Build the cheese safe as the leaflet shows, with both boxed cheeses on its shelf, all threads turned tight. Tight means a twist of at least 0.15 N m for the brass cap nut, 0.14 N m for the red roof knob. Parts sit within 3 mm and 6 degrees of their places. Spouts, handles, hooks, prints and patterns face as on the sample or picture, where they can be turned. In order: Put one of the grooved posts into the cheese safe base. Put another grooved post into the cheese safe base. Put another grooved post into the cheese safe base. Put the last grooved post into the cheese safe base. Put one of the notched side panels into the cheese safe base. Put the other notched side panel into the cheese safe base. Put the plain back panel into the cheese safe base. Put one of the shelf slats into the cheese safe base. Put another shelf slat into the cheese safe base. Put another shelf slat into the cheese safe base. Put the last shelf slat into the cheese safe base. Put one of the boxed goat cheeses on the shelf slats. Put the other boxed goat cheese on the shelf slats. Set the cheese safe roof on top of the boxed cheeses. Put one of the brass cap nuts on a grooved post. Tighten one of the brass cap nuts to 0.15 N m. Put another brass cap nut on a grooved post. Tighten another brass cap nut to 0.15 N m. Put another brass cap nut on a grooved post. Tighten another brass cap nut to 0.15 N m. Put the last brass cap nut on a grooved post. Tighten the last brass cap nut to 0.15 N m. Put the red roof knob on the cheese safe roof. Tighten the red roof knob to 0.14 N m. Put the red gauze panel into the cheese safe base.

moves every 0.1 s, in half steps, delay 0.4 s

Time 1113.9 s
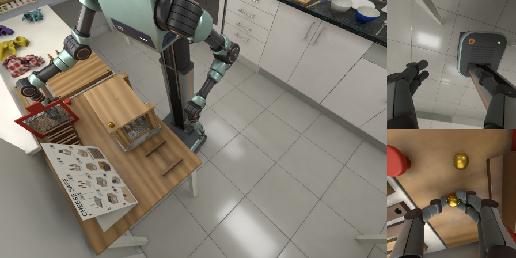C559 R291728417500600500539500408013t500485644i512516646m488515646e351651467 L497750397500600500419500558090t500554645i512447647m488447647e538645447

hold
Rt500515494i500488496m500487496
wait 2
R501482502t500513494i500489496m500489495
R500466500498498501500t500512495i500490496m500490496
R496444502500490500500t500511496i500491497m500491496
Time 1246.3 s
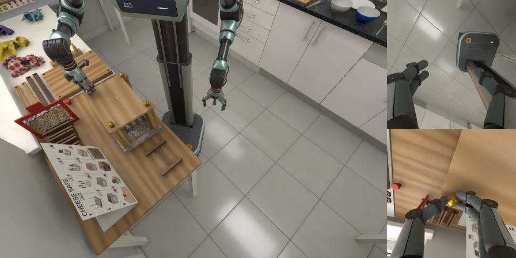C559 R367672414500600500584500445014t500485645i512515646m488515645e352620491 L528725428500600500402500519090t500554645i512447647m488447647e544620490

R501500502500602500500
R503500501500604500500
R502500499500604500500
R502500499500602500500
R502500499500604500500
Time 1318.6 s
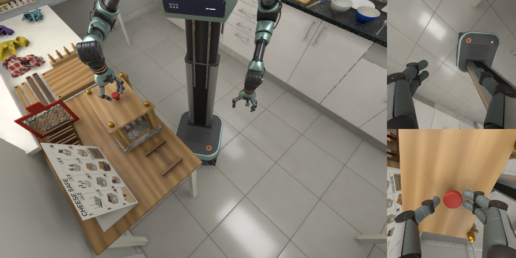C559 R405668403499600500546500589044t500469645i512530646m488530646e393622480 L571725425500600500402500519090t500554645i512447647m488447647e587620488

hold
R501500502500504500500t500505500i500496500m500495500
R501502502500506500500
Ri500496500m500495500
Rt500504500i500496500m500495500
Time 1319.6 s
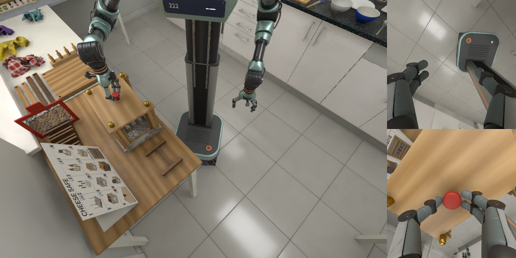C559 R405668403499600500501500600034t500474645i512525646m488525646e393622480 L571725425500600500402500519090t500554645i512447647m488447647e587620488

R498498501500608500500i500496499m500493498
R501498502500610500500t500507498m500492498
R501498502501610502500t500508498i500494499m500491498
R500498500501610502500
R500498500500610500500t500507498i500495499m500492498
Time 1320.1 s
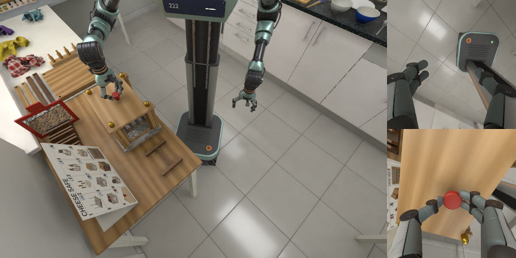C559 R405668403500600500553500585028t500478645i512522646m488523647e393622480 L571725425500600500402500519090t500554645i512447647m488447647e587620488

R500498500498612501500
R500498500500610500500
R500498500500610500500
R500498500500610500500
R500498500500610500500
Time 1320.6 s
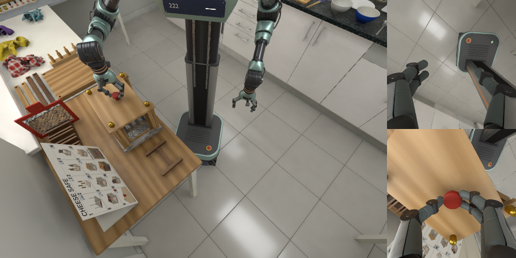C559 R405668404500600501600500497028t500478645i512522646m488523647e393621480 L571725425500600500402500519090t500554645i512447647m488447647e587620488

R500498500500612500500t500506498i500496499m500493498
R500498500501610502500
R500498500501610502500
R500498500500610500500
R498498501500612500500
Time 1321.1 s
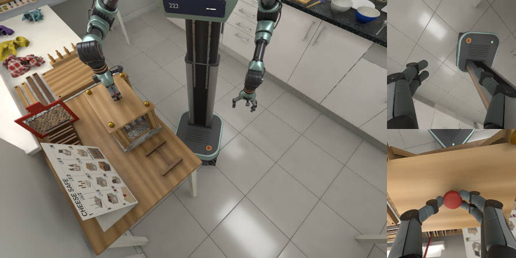C559 R405668404501600501548500412028t500477645i512522646m488523647e392620481 L571725425500600500402500519090t500554645i512447647m488447647e587620488

R498498501500610500500
R500498500500610500500
R500498500500612500500
R500498500500612500500
R500498500500610500500
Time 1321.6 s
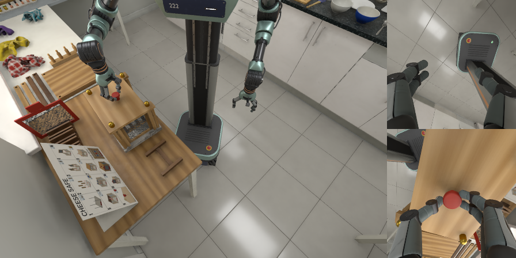C559 R405668404501600500448500414029t500477645i512522646m488523646e392620481 L571725425500600500402500519090t500554645i512447647m488447647e587620488

R500498500500610500500
R500498500500612500500t500506499i500498500m500496499
R500498500500612500500
R500498500500610500500
R498498501500604500500t500505498
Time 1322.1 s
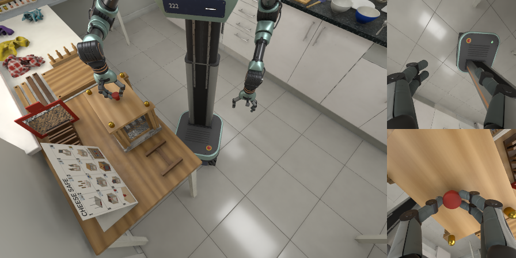C559 R405668403501600499400501500029t500476645i512522646m488522646e392621481 L571725425500600500402500519090t500554645i512447647m488447647e587620488

R498498501500566500500i500499499m500497499
Rt500504499
hold
Rt500505499i500498500m500496499
Rt500504499m500497499
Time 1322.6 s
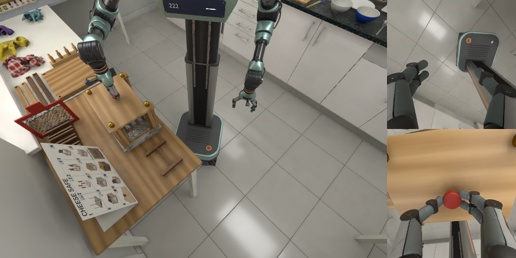C559 R405668403500600499448501586029t500476646i512522646m488523646e393621481 L571725425500600500402500519090t500554645i512447647m488447647e587620488

R500498500500492500500t500501500i500499500m500499500
R500498500500478500500t500499500i500501500m500501500
R501498502500444500500t500498500i500503500m500502500
R503498501500410500500t500497500i500504500m500504500
R503500501500394500500t500496500i500505500m500505500
R501500502500392500500t500495500i500505500m500505500
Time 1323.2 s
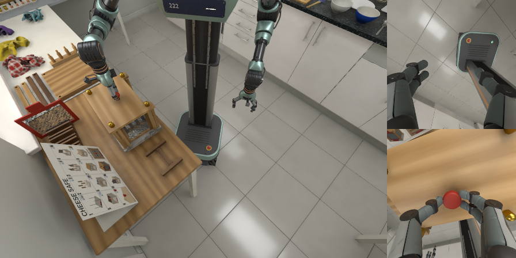C559 R405668403499600499455501589030t500476646i512522646m488523646e393621481 L571725425500600500402500519090t500554645i512447647m488447647e587620488

R501498502500392500500i500504500
R501498502500392500500m500502500
R501498502500390500500
R501498502500390500500i500501500
R501498502500388500500
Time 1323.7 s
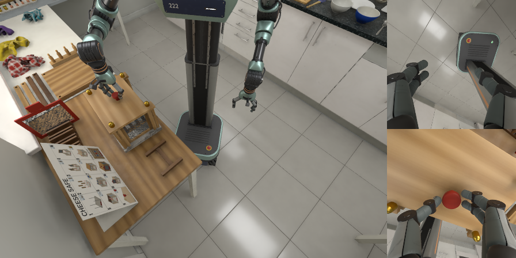C559 R405668403500600499405501530040t500471646i512527646m488528647e392621481 L571725425500600500402500519090t500554645i512447647m488447647e587620488

R501500502500392500500
R500500500500390500500
R500498500500392500500
R500498500500392500500
R500498500500390500500
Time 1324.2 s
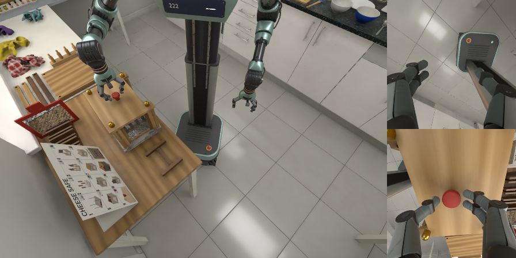C559 R405668404501600500425500434044t500469646i512530646m488530647e391620481 L571725425500600500402500519090t500554645i512447647m488447647e587620488

R500498500500390500500
R500498500500390500500
R500500500500390500500
R500500500500392500500
R500498500500392500500
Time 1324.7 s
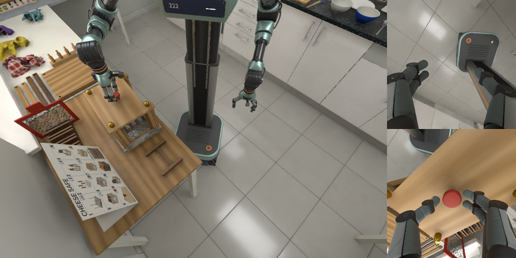C559 R405668404501600501519500402044t500469646i512530646m488530647e392620481 L571725425500600500402500519090t500554645i512447647m488447647e587620488

R502498499500390500500
R502498499500390500500
R502498499500392500500
R500498500500392500500
R502500499500390500500
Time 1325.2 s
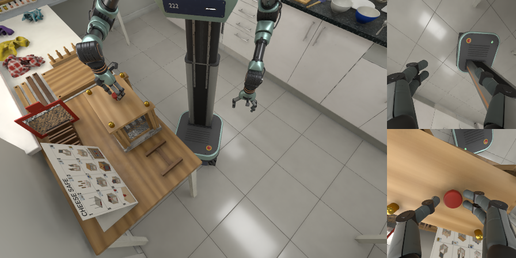C559 R404668404500600501594500466044t500469646i512530646m488530647e392621480 L571725425500600500402500519090t500554645i512447647m488447647e587620488

R503500501500390500500
R503498501500388500500
R503498501500390500500
R502498499500398500500
R502500499500436500500
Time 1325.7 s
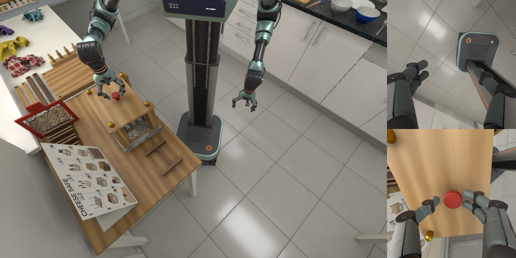C559 R405668403499600501578500562044t500469646i512530646m488530647e393622480 L571725425500600500402500519090t500554645i512447647m488447647e587620488

hold
R501498502
R501498502500500500500
Rt500505500i500496500m500496500
R501502502500504500500t500506500i500495500m500495500
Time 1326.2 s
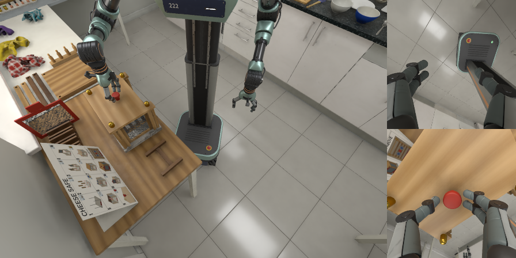C559 R405668403499600500500500600044t500469646i512530646m488530647e394622480 L571725425500600500402500519090t500554645i512447647m488447647e587620488

R501504502500506500500t500506499m500495500
Rt500505499i500496500m500495500
Rt500501500i500499500m500499500
Rt500507498i500496499m500496499
R500498500500508500500t500514495i500491497m500491497
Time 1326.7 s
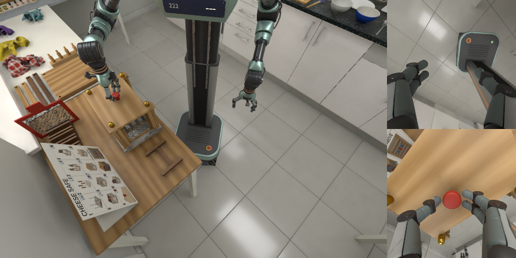C559 R405668403499600500499500600038t500472646i512527646m488527647e393622481 L571725425500600500402500519090t500554645i512447647m488447647e587620488

R500498500500546500500t500513496i500492498
R501498502500588500500
R499498503498606501500t500512496i500493498m500490497
R499498503498610501500m500491497
R501498502500612500500t500512496i500492498m500490497
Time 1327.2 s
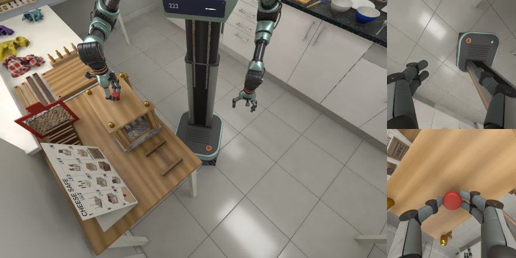C559 R405669403499600500508500600029t500477645i512522645m488523646e394622481 L571725425500600500402500519090t500554645i512447647m488447647e587620488

R501498502500612500500
R501498502500608500500
R501498502500610500500
R500498500500612500500
R500498500500610500500t500511497i500493499m500491498
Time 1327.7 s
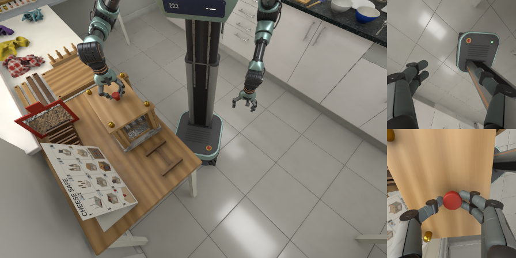C559 R405669403499600500588500547028t500477645i512522645m488523646e393622481 L571725425500600500402500519090t500554645i512447647m488447647e587620488

R500498500500612500500
R500498500500612500500t500512496i500492498m500490497
R500498500500610500500t500513496i500491497m500489497
R500498500500610500500i500490497
R500498500501610502500i500491497
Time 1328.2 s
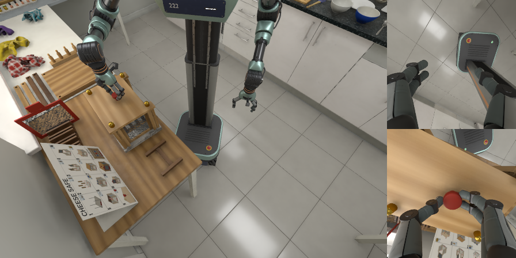C559 R405669404500600501586500448028t500477645i512522646m488523646e393621481 L571725425500600500402500519090t500554645i512447647m488447647e587620488

R500498500501610502500
R500498500500612500500t500511497i500492498m500491498
R498498501500610500500i500493498
R498498501500612500500t500510496i500494498m500492498
R498498501500612500500t500510497m500493498
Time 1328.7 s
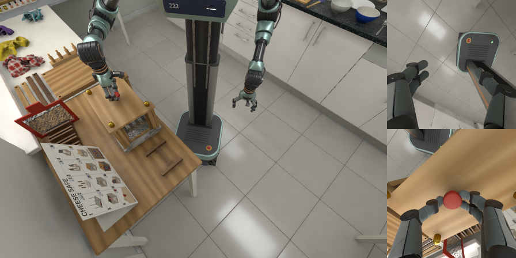C559 R405669404501600500499500400028t500477645i512522646m488523646e392621481 L571725425500600500402500519090t500554645i512447647m488447647e587620488

R498498501500612500500t500509497i500495499m500494498
R498498501500612500500
R500498500501608502500
R501498502501610502500
R498498501500612500500
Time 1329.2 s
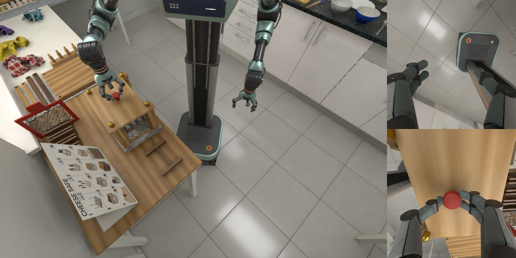C559 R405669403501600499413500451029t500477645i512522646m488522646e392620482 L571725425500600500402500519090t500554645i512447647m488447647e587620488

R498498501500612500500t500506498i500498499m500496499
R499498503500610500500t500508498i500497499
R499498503500602500500t500509497i500496499m500495499
R500498500500564500500
R501498502500522500500t500510497i500495499m500494499
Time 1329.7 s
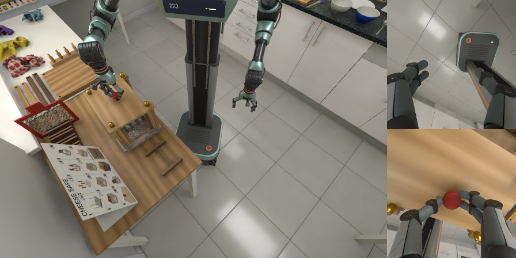C559 R405669403500600499414500551029t500476646i512522646m488522646e393621481 L571725425500600500402500519090t500554645i512447647m488447647e587620488

R501498502500504500500t500509498i500496499m500495499
Rt500507498i500497499m500496499
R501498502500498500500t500506498
R501498502500492500500t500502500i500499500m500499500
R501498502500480500500t500499500i500501500m500501500
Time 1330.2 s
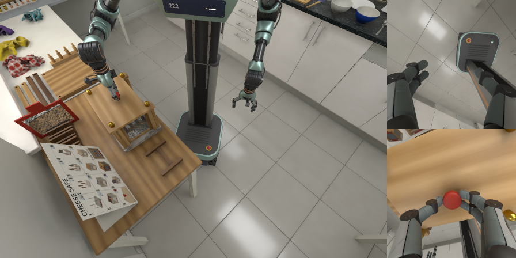C559 R405669403499600499457500590029t500476645i512522646m488522646e393622481 L571725425500600500402500519090t500554645i512447647m488447647e587620488

R501498502500444500500t500498500i500502500m500502500
R501498502500408500500t500497500i500503500m500504500
R501498502500394500500t500496500i500505500m500505500
R501498502500390500500t500495499i500506500m500505500
R501498502500390500500m500504500
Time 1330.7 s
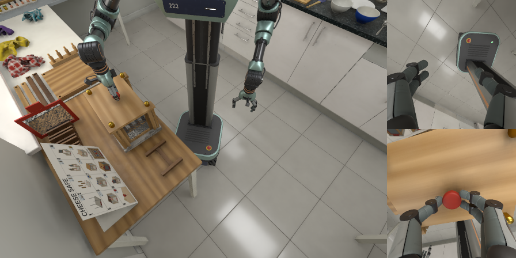C559 R405669403500600500446500584031t500475646i512523646m488523647e393622481 L571725425500600500402500519090t500554645i512447647m488447647e587620488

R501498502500390500500t500498500
R501500502500392500500
R501500502500390500500
R501498502500390500500
R501498502500390500500
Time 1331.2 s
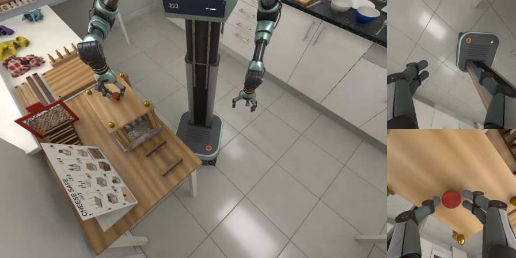C559 R405669404500600499400500500043t500469645i512529646m488529647e392621481 L571725425500600500402500519090t500554645i512447647m488447647e587620488

R500500500500392500500
R500500500500390500500
R500498500500392500500
R500498500500392500500
R500498500500388500500
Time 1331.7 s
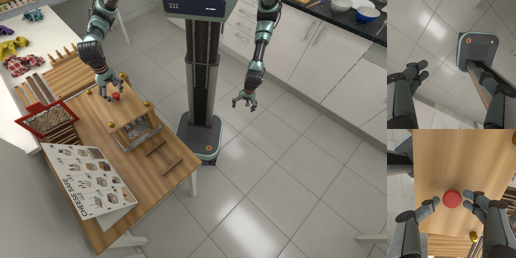C559 R405669404500600500449500414044t500469646i512530646m488530647e392620482 L571725425500600500402500519090t500554645i512447647m488447647e587620488

R500498500500388500500
R500498500500392500500
R500498500500394500500
R500500500500392500500
R502500499500390500500
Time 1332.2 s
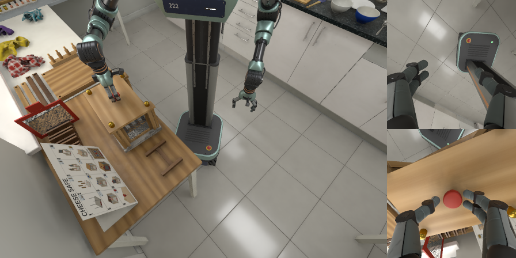C559 R405669404500600500548500412044t500469646i512530646m488530647e392620481 L571725425500600500402500519090t500554645i512447647m488447647e587620488

R502498499500388500500
R499498498500392500500
R499498498500392500500
R502498499500392500500
R503498501498388501500
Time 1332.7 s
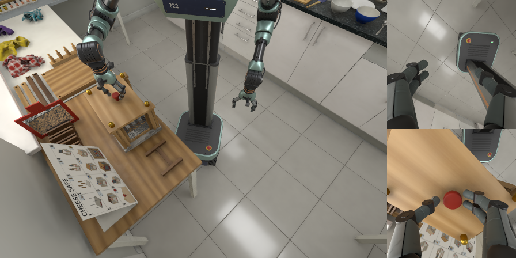C559 R405669404500600501600500495044t500469646i512530646m488530647e393621481 L571725425500600500402500519090t500554645i512447647m488447647e587620488

R503500501498388501500
R503500501500390500500
R503498501500400500500
R502498499500438500500
R502498499500476500500
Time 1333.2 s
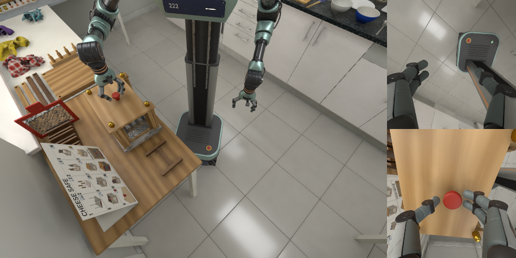C559 R405669403499600500555500584044t500469646i512530646m488530647e393621481 L571725425500600500402500519090t500554645i512447647m488447647e587620488

hold
hold
R500502500500504500500t500505500i500497501m500496500
R500502500500506500500i500496501m500495500
R502502499t500506500i500495500m500495500
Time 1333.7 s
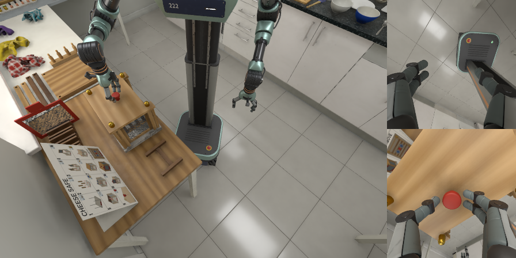C559 R405669403500600500499500600044t500469646i512530646m488530647e393622481 L571725425500600500402500519090t500554645i512447647m488447647e587620488

Rt500505500i500494500m500495500
Rt500503499i500497499m500498499
R501498502500508500500t500510497i500492498m500492498
R501498502500546500500t500517494i500487496m500487496
R500498500500588500500t500518493i500487496m500486496
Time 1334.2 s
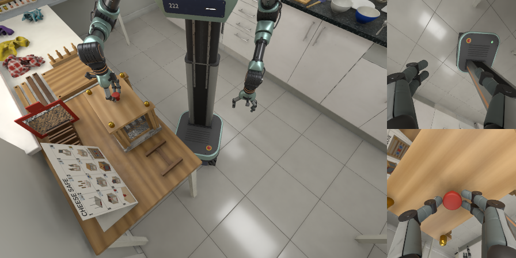C559 R405669403500600500502500600034t500474646i512526647m488525647e394622481 L571725425500600500402500519090t500554645i512447647m488447647e587620488

R500498500501606502500t500517494
R501498502501610502500t500515495i500489497m500488497
R499498503500612500500t500513495i500490497m500489497
R499498503500612500500t500513496i500491498
R500498500500610500500t500512496m500490497
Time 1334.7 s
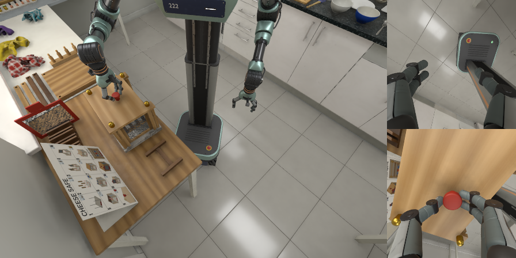C559 R405669403500600500544500590028t500478645i512522646m488523646e394622481 L571725425500600500402500519090t500554645i512447647m488447647e587620488

R500498500500612500500
R500498500500610500500t500511497i500492498m500491498
R500498500500612500500
R500498500501610502500t500510497
R500498500501612502500m500491498
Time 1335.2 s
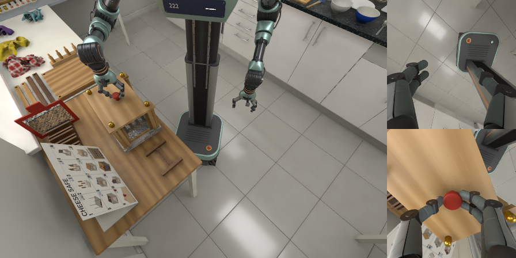C559 R405669404500600501600500507028t500478645i512522646m488523646e394622481 L571725425500600500402500519090t500554645i512447647m488447647e587620488

R500498500500612500500t500509497i500493498m500492498
R500498500498612501500t500508497i500494498
R500498500501610502500m500493498
R500498500500610500500
R500498500500612500500
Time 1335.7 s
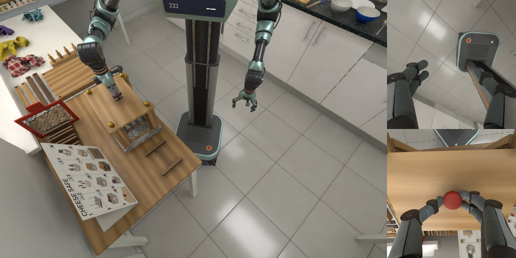C559 R405669404501600501556500417029t500477645i512522647m488523646e393622481 L571725425500600500402500519090t500554645i512447647m488447647e587620488

R500498500500608500500
R500498500500610500500t500510497i500493498m500492498
R500498500500612500500
R500498500500612500500t500511497
R500498500500610500500
